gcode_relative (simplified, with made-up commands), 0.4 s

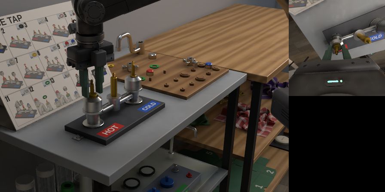R 106 672 114, 0 -1 -100, 47 -88 0, 31. Base. Camera -925 768 546, 89 -20 -40, -21 -98 1

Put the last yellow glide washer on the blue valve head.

G91 G1 X0.4 Y0.7 Z13.9
